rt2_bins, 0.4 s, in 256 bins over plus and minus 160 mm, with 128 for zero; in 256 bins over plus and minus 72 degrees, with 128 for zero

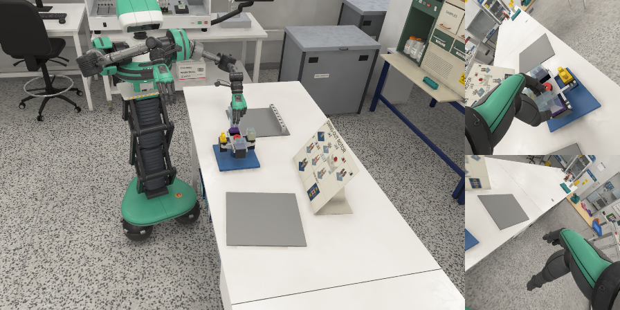R 556 -44 454, 0 0 -100, 100 0 0, 96, tips 15 -12 123, 21 106 124, 4 106 125, -13 107 122, -28 104 102. L 490 333 200, -1 0 -100, -96 29 1, 32, tips 15 -21 124, 24 -68 125, 7 -68 125, -10 -43 56, -22 -42 51. Base. Camera 1930 -483 1245, -69 39 -61, 46 89 5

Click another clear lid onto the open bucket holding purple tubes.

0 128 128 128 128 128 128 0 128 128 128 128 128 128 128 128 128 128 128 128 128 128 128 128 128 107 128 128 128 209 128 128 128 128 128 128 128 128 128 128 128 128 128 128 128 128 128 128
